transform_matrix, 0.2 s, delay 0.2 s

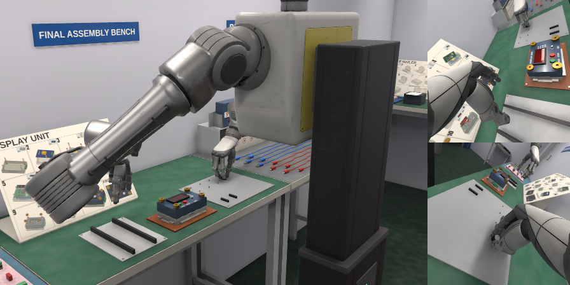R 520 -310 823, 0 5 -100, 0 100 5, 12, tips 16 36 134, 26 63 136, 7 64 135, -11 43 66. L 506 179 910, 0 0 -100, -64 77 0, 84, tips 11 -1 133, 26 -101 135, 7 -101 135, -11 -43 71. Base. Camera -497 898 1418, 64 -72 -28, -75 -66 0
right matrix: -1.000 0.005 0.004 0.520 0.005 0.999 0.045 -0.310 -0.003 0.045 -0.999 0.823; gripper: 0.012; thumb: 0.016 0.036 0.134; index: 0.026 0.063 0.136; middle: 0.007 0.064 0.135; ring: -0.011 0.043 0.066
left matrix: -0.767 -0.641 0.002 0.506 -0.641 0.767 0.001 0.179 -0.002 -0.001 -1.000 0.910; gripper: 0.084; thumb: 0.011 -0.001 0.133; index: 0.026 -0.101 0.135; middle: 0.007 -0.101 0.135; ring: -0.011 -0.043 0.071
base: 0.000 0.000 0.000

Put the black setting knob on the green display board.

right matrix: -1.000 -0.004 0.002 0.519 -0.004 0.999 0.046 -0.308 -0.002 0.046 -0.999 0.826; gripper: 0.000; thumb: 0.017 0.047 0.131; index: 0.024 0.056 0.133; middle: 0.007 0.060 0.133; ring: -0.011 0.044 0.062
left matrix: -0.767 -0.641 0.002 0.506 -0.641 0.767 0.000 0.179 -0.001 -0.001 -1.000 0.910; ring: -0.011 -0.043 0.072
